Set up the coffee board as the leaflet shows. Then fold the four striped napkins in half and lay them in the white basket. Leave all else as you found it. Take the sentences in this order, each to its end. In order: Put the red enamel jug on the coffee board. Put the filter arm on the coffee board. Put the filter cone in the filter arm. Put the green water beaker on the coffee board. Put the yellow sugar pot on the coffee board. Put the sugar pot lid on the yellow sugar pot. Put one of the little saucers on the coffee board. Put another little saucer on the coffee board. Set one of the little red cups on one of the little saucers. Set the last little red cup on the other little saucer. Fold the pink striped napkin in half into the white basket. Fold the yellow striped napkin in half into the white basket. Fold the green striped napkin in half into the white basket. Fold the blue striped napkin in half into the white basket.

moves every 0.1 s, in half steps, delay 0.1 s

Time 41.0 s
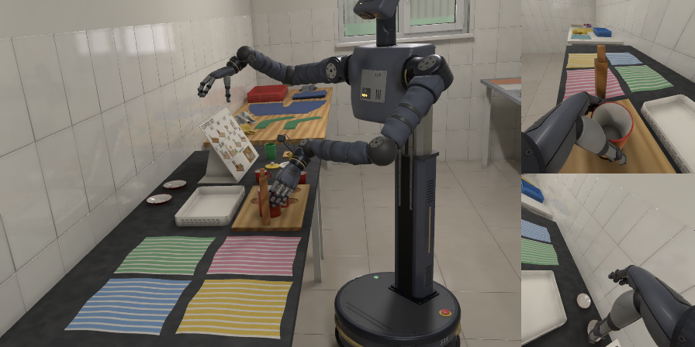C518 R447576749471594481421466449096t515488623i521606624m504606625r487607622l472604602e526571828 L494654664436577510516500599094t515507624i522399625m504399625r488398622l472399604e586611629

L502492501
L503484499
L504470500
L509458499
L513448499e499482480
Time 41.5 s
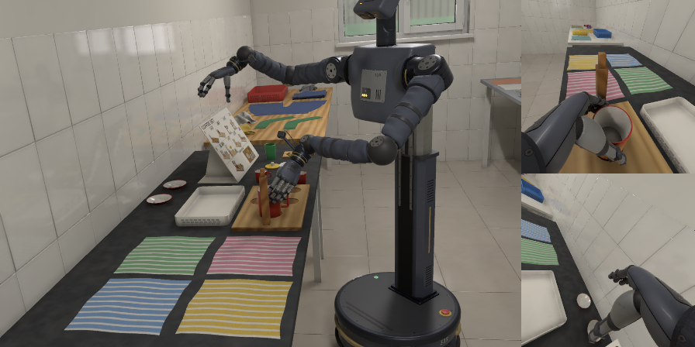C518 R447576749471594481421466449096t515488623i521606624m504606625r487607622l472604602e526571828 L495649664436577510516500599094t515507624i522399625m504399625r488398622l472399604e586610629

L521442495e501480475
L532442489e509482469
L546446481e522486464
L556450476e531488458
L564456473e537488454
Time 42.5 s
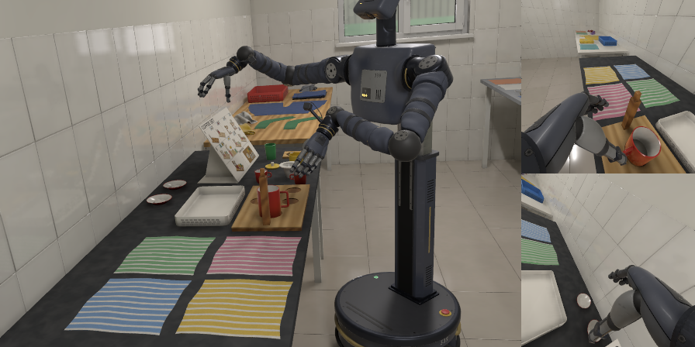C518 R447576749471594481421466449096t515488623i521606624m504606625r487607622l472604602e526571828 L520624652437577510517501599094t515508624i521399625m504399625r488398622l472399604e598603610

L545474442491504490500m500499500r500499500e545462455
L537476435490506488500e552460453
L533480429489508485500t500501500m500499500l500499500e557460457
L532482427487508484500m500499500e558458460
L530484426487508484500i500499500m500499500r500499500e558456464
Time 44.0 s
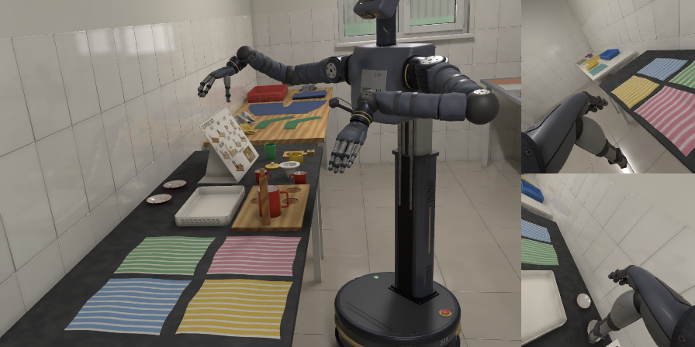C518 R447576749471594481421466449096t515488623i521606624m504606625r487607622l472604602e526571828 L548610595473596489541522588096t515511623i521395625m504395625r487394622l472397603e644573587

L526484431487506484500
L524486436488506487500
L522490446489506489500
L518492458491504490500t500501500m500499500l500499499
L511492470494502493500
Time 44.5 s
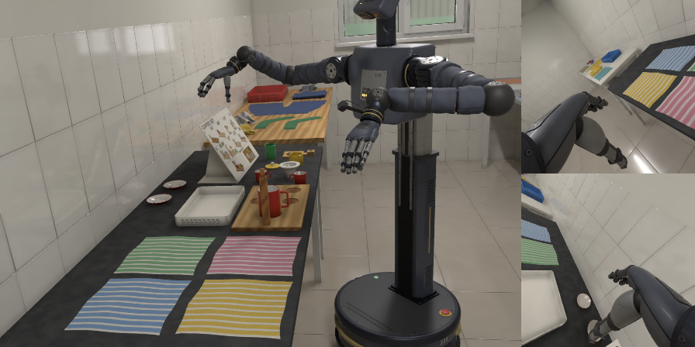C518 R447576749471594481421466449096t515488623i521606624m504606625r487607622l472604602e526571828 L555607578484597480550525583096t515511623i521396625m504394625r487394622l472396603e654568588

L507494481497502497500
L504498491l500498499
hold
L500500500
hold
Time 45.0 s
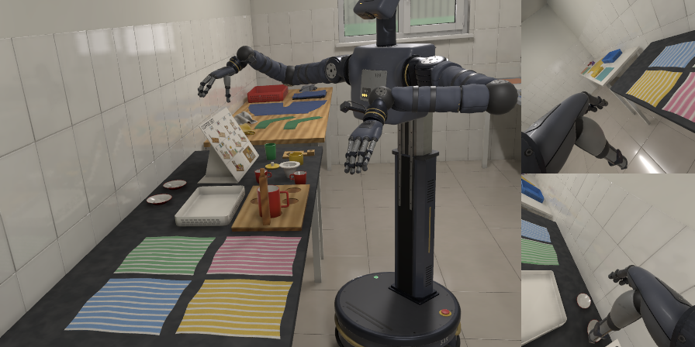C518 R447576749471594481421466449096t515488623i521606624m504606625r487607622l472604602e526571828 L557606574486597478551526582096t515512623i521396625m504394626r487394622l472396602e656568589

hold
B500500494
B500500484
B500500471
R501500504 L497498503 B500500460
R500500506 B500500450
B500500441
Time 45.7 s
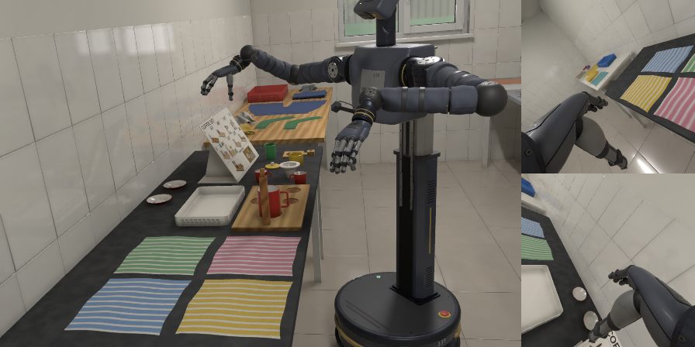C518 R449576762470594484417466455096t515488623i521606624m504606625r487607622l472604602e534571834 L546606579485597480557526578096t515512623i521396625m504394626r487394622l472396602e646568586

L500500502 B500500433
R502500502 B500500427
L500500502 B500500424
B500500421
B500500420
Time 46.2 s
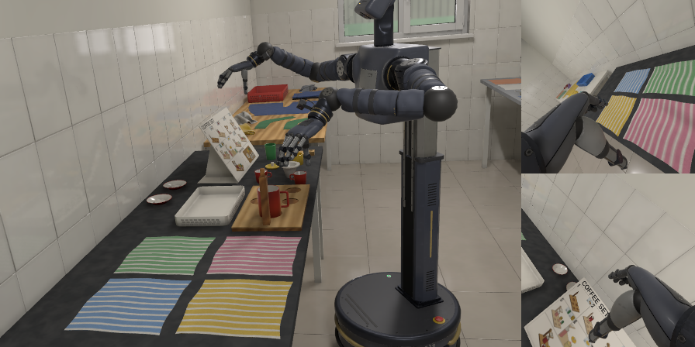C518 R466576808467594492408466480096t515488623i521606624m504606625r487607622l472604602e571573856 L508606606480597485576526559096t515512623i521396625m504394626r487394622l472396602e602568586

L500500500500502500500 B500500421
B500500424
B500500429
B500500435
L501500498 B500500443
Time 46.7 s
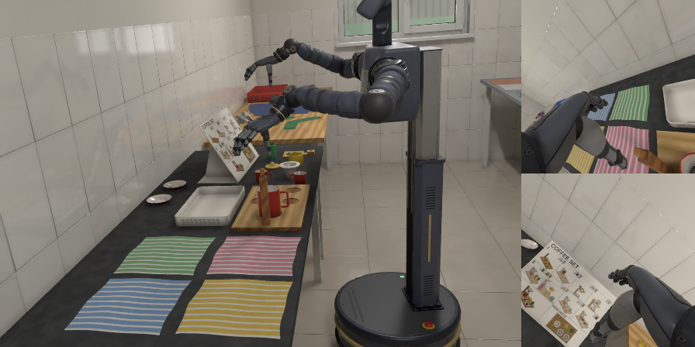C518 R495576848466594502406466506096t515488623i521606624m504606625r487607622l472604602e608573864 L479606642476597491590525535096t515512623i521396625m504394626r487394622l472396602e565568596

R499498498 B500500452
B500500463
R499498496 L501500497 B500500474
B500500485
R497500497 L500500496500498500500
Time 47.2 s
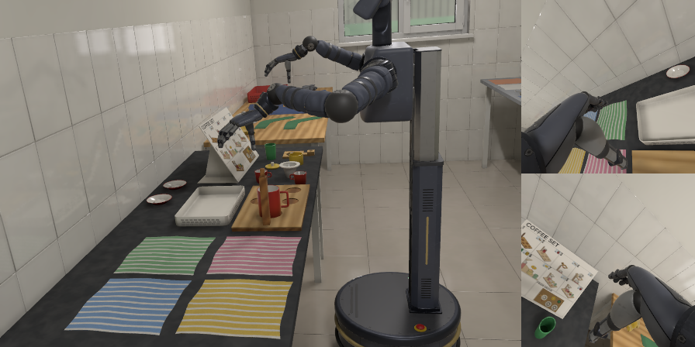C518 R513576865466594507408466519096t515488623i521606624m504606625r487607622l472604602e624572865 L469606663475597494594525522096t515512623i521396625m504394626r487394622l472396602e550568603

hold
hold
hold
hold
E498500
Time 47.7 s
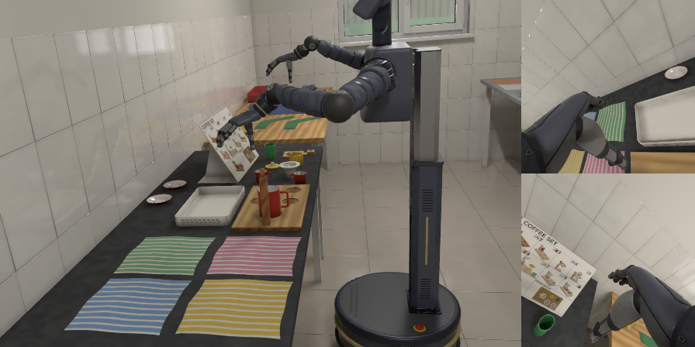C518 R514576865467594507408466520096t515488623i521606624m504606625r487607622l472604602e626571865 L469606664475597494594525522096t515512623i521396625m504394626r487394622l472396602e549568604

E484498
E456495
E422490
E395487
E383486
E391487
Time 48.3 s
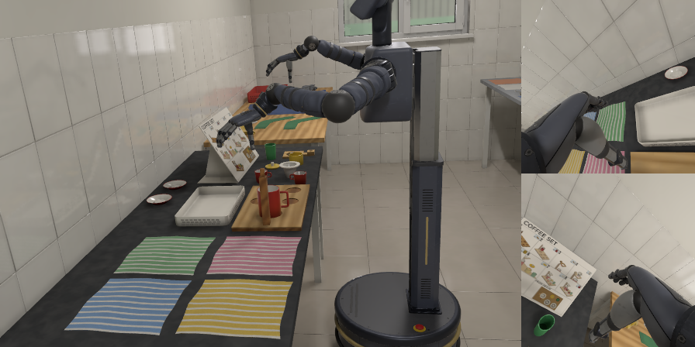C518 R514576865467594507408466520096t515488623i521606624m504606625r487607622l472604602e626571865 L469606664475597494594525522096t515512623i521396625m504394626r487394622l472396602e549568604

E416490
hold
hold
hold
hold
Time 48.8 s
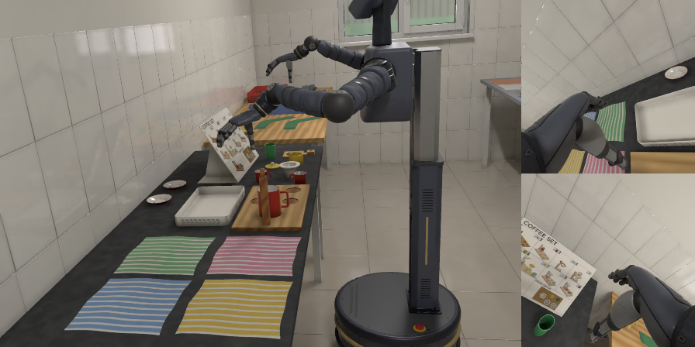C518 R514576865467594507408466520096t515488623i521606624m504606625r487607622l472604602e626571865 L469606664475597494594525522096t515512623i521396625m504394626r487394622l472396602e549568604

hold
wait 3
Ri501500500r500495501
Rm501500500r500472499l501485506
Ri502500500m502500500r501440477l505454502
Rr502443452l507438477
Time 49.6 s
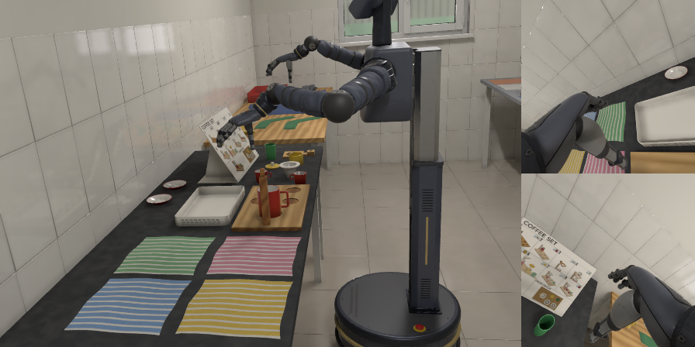C518 R514576865467594507408466520096t515488623i522606624m505606625r487585622l473594607e626571865 L469606664475597494594525522096t515512623i521396625m504394626r487394622l472396602e549568604

Rr505469449l506455454
Rr502494470l504484459
Rr500500490l501499482
Rr500500497l500502495
Rl501500498
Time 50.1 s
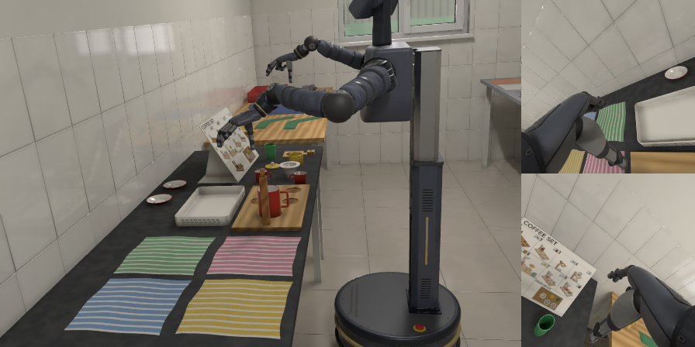C518 R514576865467594507408466520096t515488623i523606624m506606625r490540567l478538563e626571865 L469606664475597494594525522096t515512623i521396625m504394626r487394622l472396602e549568604

R503504499500496500500
R504508500501492498500l500500498
R507514499501488498500
R510520498504484497500
R513526497504480497500
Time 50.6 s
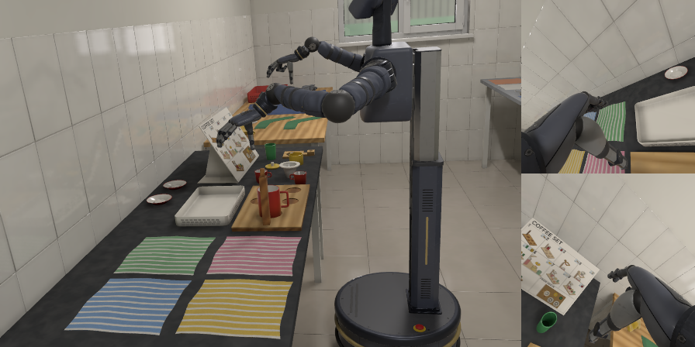C518 R515578865467594505407467513096t515488623i523606624m506606625r490540566l478539560e626574865 L469606664475597494594525522096t515512623i521396625m504394626r487394622l472396602e549568604

R514530498503476495500
R517534497504474493500
R517536497504472493500
R518536496504470496500
R518538496504470496500
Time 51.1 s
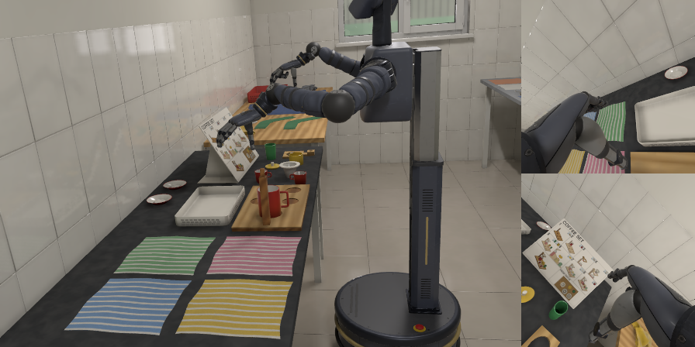C518 R519587864471596502405471490096t515488623i523606624m506606625r490540566l478539559e627583862 L469606664475597494594525522096t515512623i521396625m504394626r487394622l472396602e549568604

R518538496504472493500
R519538498504472493500
R517538497503470495500
R518538496503470495500
R518536496505470494500
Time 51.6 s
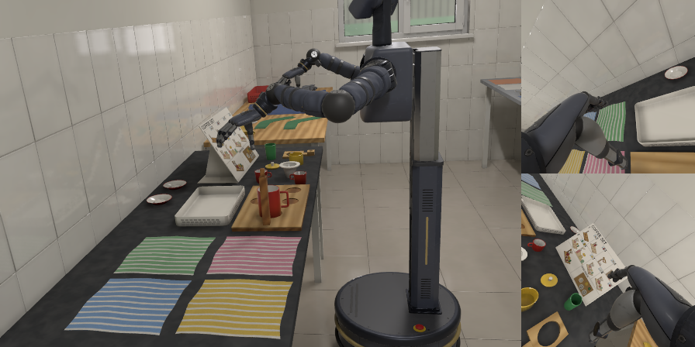C518 R524597863476597498410477464096t515488623i523606624m506606625r490540566l478539559e627588861 L469606664475597494594525522096t515512623i521396625m504394626r487394622l472396602e549568604

R517536497505472494500
R517536497504472493500
R518538496504470493500
R518538496504470493500
R517536497503472495500
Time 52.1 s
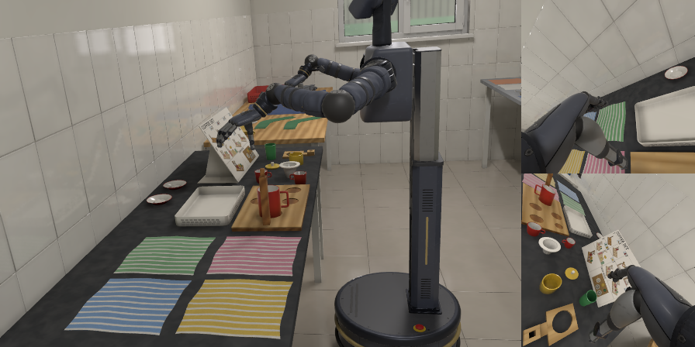C518 R529607862482598496422484440096t515488623i523606624m506606625r490540566l478539559e626589860 L469606664475597494594525522096t515512623i521396625m504394626r487394622l472396602e549568604

R517536497504472496500e496494503
R518538496505472494500
R520538496504470493500
R518536496503470495500
R518536496503472495500
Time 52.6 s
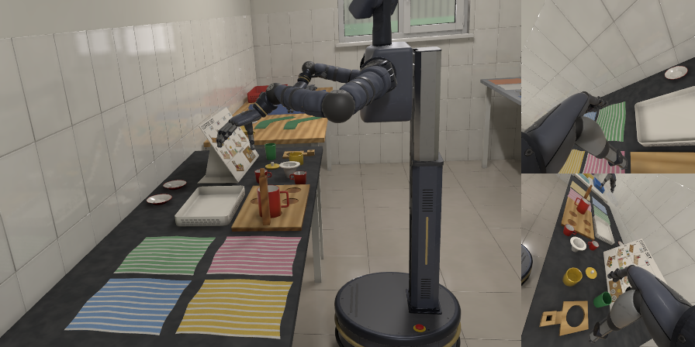C518 R534617861489599496440490421096t515488623i523606624m506606625r490540566l478539559e624588861 L469606664475597494594526522096t515512623i521396625m504394626r487394622l472396602e549568604

R518538496505472494500
R518538496505470494500
R518536496505470494500
R517536497504472493500
R518538496503472495500
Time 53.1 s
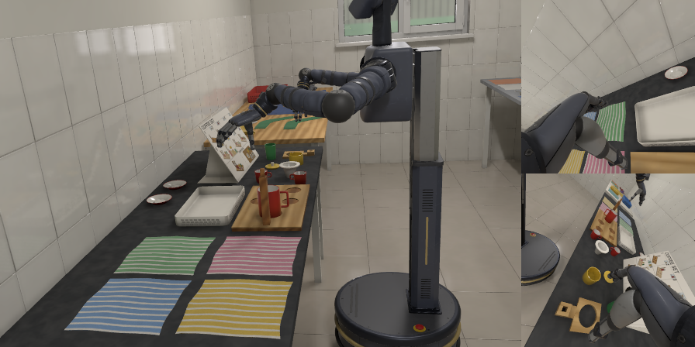C518 R540628860496600498465497406096t515488623i523606624m506606625r490540566l478539559e620590861 L469606664475597494594525522096t515512623i521396625m504394626r487394622l472396602e549568604

R516542495503474495500
R518548496504478496500
R518554496502482496500
R518560496502488496500
R515564496501494498500
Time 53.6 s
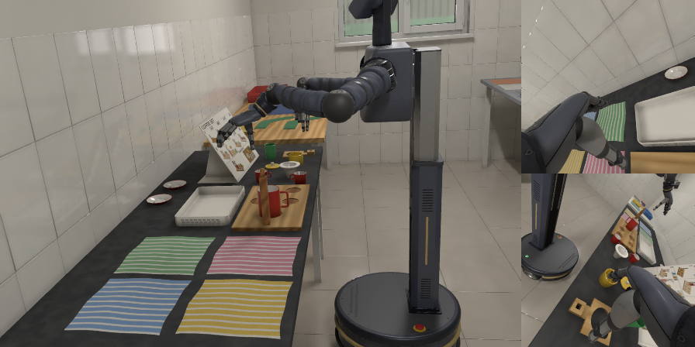C518 R544640859499600499483499401096t515488623i523606624m506606625r490540566l478539559e618593860 L469606664475597494594525522096t515512623i521396625m504394626r487394622l472396602e549568604

R514562498
R513554497
R510542498
R507530499
R504516500
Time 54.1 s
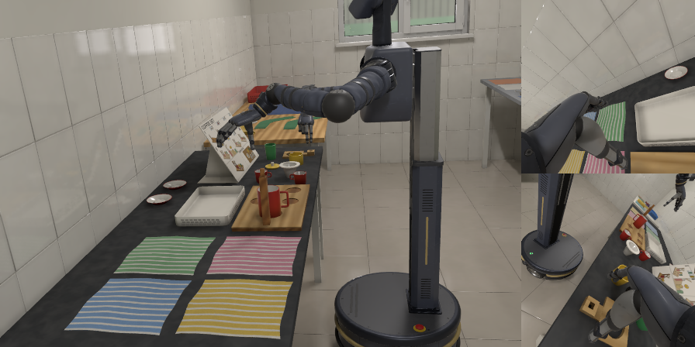C518 R548655858500600500484500401096t515488623i523606624m506606625r490540566l478539559e620599857 L469606664475597494594525522096t515512623i521396625m504394626r487394622l472396602e549568604

R503506499
hold
hold
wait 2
R500502500t500502501i500498501m500499500
R500506500t500507502i500493502m500496500r500501499l501500499
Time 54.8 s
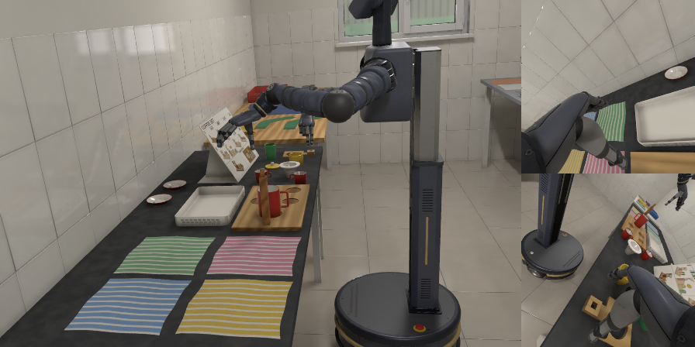C518 R548656858500600500484500401096t515488623i523606624m506606625r490540566l478539559e620599857 L469606664475597494594525522096t515512623i521396625m504394626r487394622l472396602e549568604

R497514501t500504501i500493501m500495500r500501500l501500500
R497520501t500508501i500492500m500492500
R499524502t500511500i501491499m500488500
R501528503t500506501i500499500m500497500
R500530500t500516501i500494501m500493500r500500497l500500498
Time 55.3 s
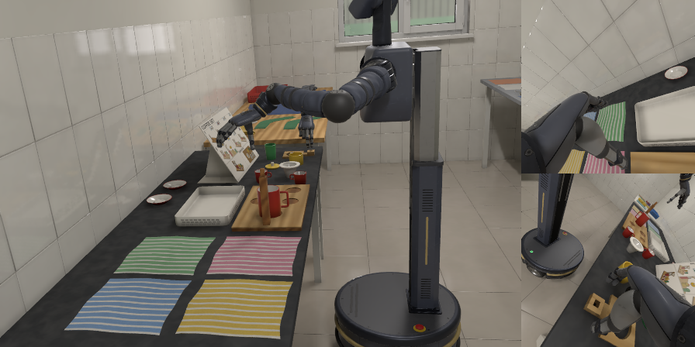C518 R547660858500600500484500401078t515501625i524592625m506594625r490541566l479539559e619601856 L469606664475597494594525522096t515512623i521396625m504394626r487394622l472396602e549568604

R500532500t500503499i500495500r500499500l500500501
R500532500t500505499i500491500m500494500l500500501
R499530502t500497499i500498499m501495500r500500501l500500501
R498526499t500502500i500497500m501495500
R500522500t500508500i500497500m500496500l500500499
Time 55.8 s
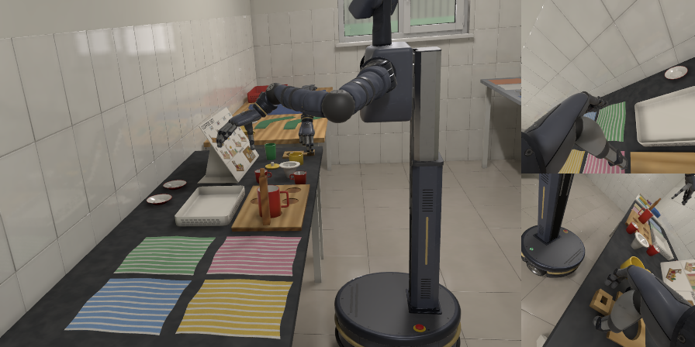C518 R547669859500600500484500401065t515507625i523586625m506587625r490540566l479539560e617604854 L469606664475597494594525522096t515512623i521396625m504394626r487394622l472396602e549568604

R502516501t501521498i499490500m500491499r500500497l500500497
R500508500t500502500i500498500m500498500r499500500l501500500
R500504500t499493500i501503500m500502500r500500501l500500501
Ri501505500
hold
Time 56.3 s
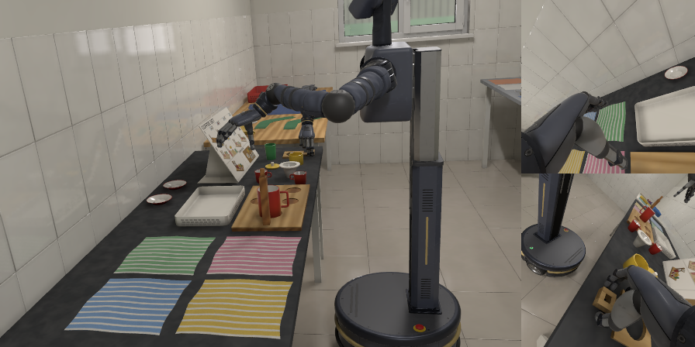C518 R547672859500600500484500401056t515513625i524583626m506583625r490540566l479539559e616606853 L469606664475597494594525522096t515512623i521396625m504394626r487394622l472396602e549568604

hold
Rt500505500i500496500m500496500
Rt500513500i500488500m500488500
Rt500513500i500488500m500488500
Rt500511500i500487500m500488500
Rt500509500i500494500m500490500
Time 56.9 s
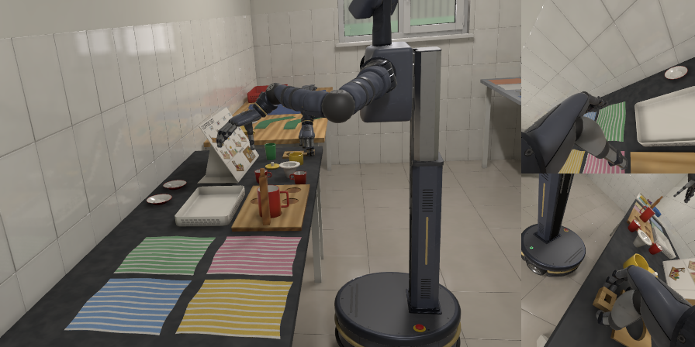C518 R547672859500600500484500401036t515522625i524572626m506573625r490540566l478539559e616606853 L469606664475597494594525522096t515512623i521396625m504394626r487394622l472396602e549568604

Rt500499500i500498500m500499500
Rt501512497i499494498m500496498r500500499l501500499
Rt503525492i498488496m499491495r500500497l501500497
Rt504533488i498484495m499486494
Rr500500497l501500497
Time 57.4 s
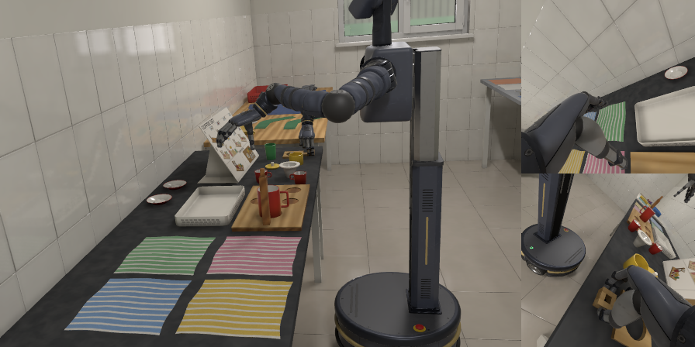C518 R547672859500600500484500401031t515524624i524569625m506570625r490540564l479539557e616606853 L469606664475597494594525522096t515512623i521396625m504394626r487394622l472396602e549568604

Rt503532489i498482495m500484495r500500497
Rr500500497l500500498
Rr500500497l500500498
R500498500t503531489m499485494r500500497l500501498
R501492498t503530490i498484496m499486495l500501498
